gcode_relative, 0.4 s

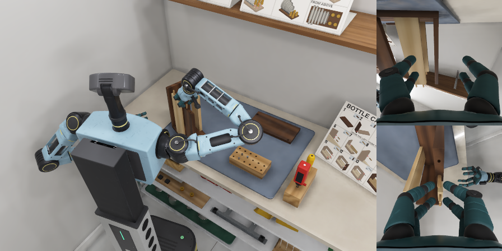R 357 -136 325, 33 38 -87, -79 61 -3, 14, tips 18 -15 131, 19 15 131, -19 15 131, -19 -15 131. L 364 89 117, 81 -59 0, 59 81 0, 86, tips 19 51 131, 19 -51 131, -19 -51 131, -19 51 131. Base. Camera -655 -645 1291, 63 32 -71, 37 -92 -8

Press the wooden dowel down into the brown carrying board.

T1 G91 G1 X-0.3 Y0.5 Z12.2 A0.0 B0.0 C0.0 S13.9
T2 G91 G1 X0.0 Y0.0 Z0.0 A0.0 B0.0 C0.0 S86.4
